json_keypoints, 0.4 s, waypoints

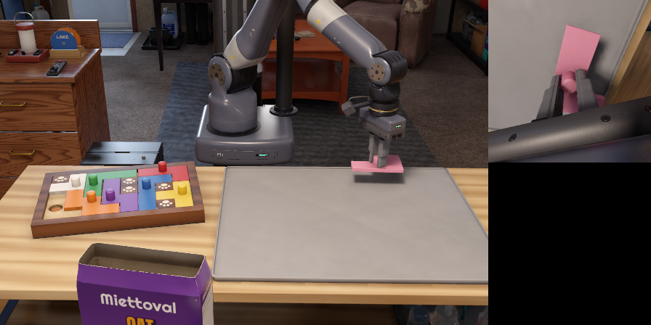R 422 363 931, 0 0 -100, -87 -49 0, 19. Base. Camera 1693 95 1548, -90 -3 -44, -3 100 -1
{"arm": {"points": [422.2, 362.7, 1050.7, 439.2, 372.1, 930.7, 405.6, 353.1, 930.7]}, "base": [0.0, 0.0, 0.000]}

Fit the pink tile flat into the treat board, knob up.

{"arm": {"points": [443.2, 264.7, 1076.4, 452.8, 268.0, 956.4, 433.9, 261.3, 956.4]}, "base": [0.0, 0.1, 0.000]}
